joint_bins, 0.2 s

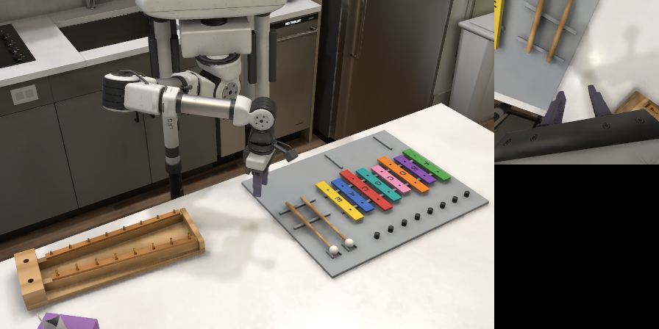R joints 56 108 -80 130 -70 86 12, 583 72 114, -1 -1 -100, 89 -46 0, 43. Torso joints 636. Base. Camera 1746 -129 1041, -80 11 -59, 14 99 0

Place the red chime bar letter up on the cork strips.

98 126 127 123 126 129 175 100 128 128 128 128
